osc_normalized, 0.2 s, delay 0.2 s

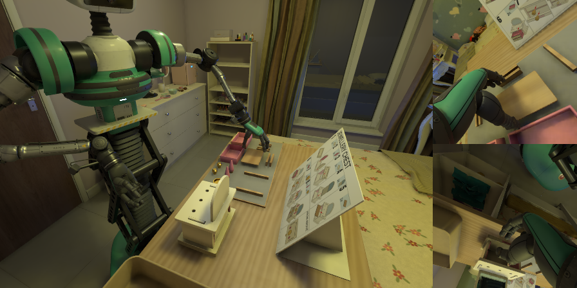R 317 -163 108, 98 7 -19, -19 5 -98, 24, tips 15 27 124, 24 66 125, 6 66 125, -10 40 66, -21 39 60. L 412 436 70, 0 1 -100, -96 -27 -1, 92, tips 15 7 124, 21 -100 126, 4 -101 125, -12 -101 122, -28 -100 104. Base. Camera 840 -406 575, -55 69 -46, 78 62 -1

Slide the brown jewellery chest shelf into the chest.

[-0.031, 0.017, -0.019, -0.017, -0.076, 0.008, 0.50, 0.000, 0.000, 0.000, 0.000, 0.000, 0.000, 0.000, 0.000, 0.000, 0.000, 0.000, 0.000, 0.000, 0.000, 0.000, 0.000, 0.000, 0.000, 0.000, 0.000, 0.000, -0.93, 0.000, 0.000, 0.000, 0.000, 0.000, 0.000, 0.000, 0.000, 0.000, 0.000, 0.000, 0.000, 0.000, 0.000, 0.000, 0.000, 0.000, 0.000]
